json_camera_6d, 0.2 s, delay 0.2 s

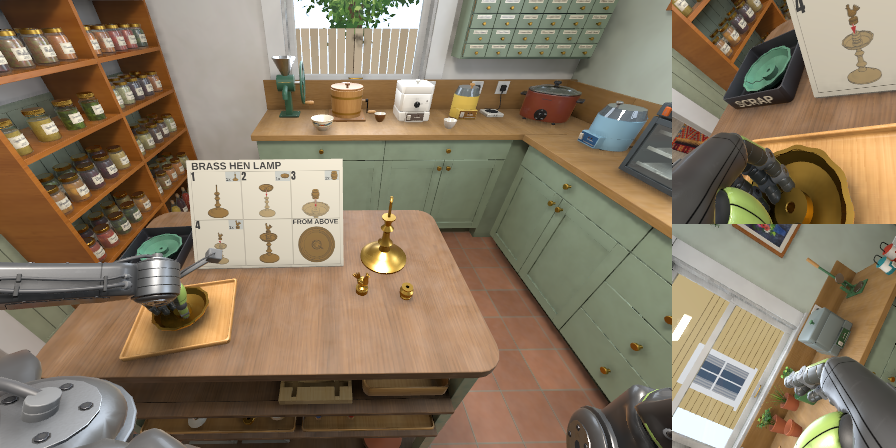R 498 8 125, 74 -49 47, 67 54 -50, 96, tips 15 -12 123, 21 106 124, 4 106 125, -13 107 122, -28 104 102. L -358 195 629, -1 79 62, 72 43 -54, 26, tips 15 -27 124, 21 -69 125, 4 -66 125, -12 -62 122, -27 -64 109. Base. Head 27 38. Camera 1438, 0 -79 -61
{"right": {"position": [0.498, 0.008, 0.125], "rotation": [0.011, -0.684, -0.729, 0.673, 0.544, -0.501], "gripper": 0.096, "thumb": [0.015, -0.012, 0.123], "index": [0.021, 0.106, 0.124], "middle": [0.004, 0.106, 0.125], "ring": [-0.013, 0.107, 0.122], "little": [-0.028, 0.104, 0.102]}, "left": {"position": [-0.358, 0.195, 0.629], "rotation": [0.694, -0.439, 0.570, 0.720, 0.431, -0.544], "gripper": 0.026, "thumb": [0.015, -0.027, 0.124], "index": [0.021, -0.069, 0.125], "middle": [0.004, -0.066, 0.125], "ring": [-0.012, -0.062, 0.122], "little": [-0.027, -0.064, 0.109]}, "base": [0.000, 0.000, 0.000], "head": [0.471, 0.658]}

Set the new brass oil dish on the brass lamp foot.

{"right": {"position": [0.497, 0.008, 0.125], "rotation": [0.011, -0.684, -0.730, 0.673, 0.545, -0.500], "gripper": 0.096, "thumb": [0.015, -0.012, 0.123], "index": [0.021, 0.106, 0.124], "middle": [0.004, 0.106, 0.125], "ring": [-0.013, 0.107, 0.122], "little": [-0.028, 0.104, 0.102]}, "left": {"position": [-0.353, 0.183, 0.624], "rotation": [0.700, -0.435, 0.566, 0.714, 0.434, -0.550], "gripper": 0.011, "thumb": [0.017, -0.053, 0.115], "index": [0.020, -0.051, 0.120], "middle": [0.004, -0.055, 0.121], "ring": [-0.012, -0.060, 0.122], "little": [-0.027, -0.062, 0.109]}, "base": [0.000, 0.000, 0.000], "head": [0.470, 0.661]}
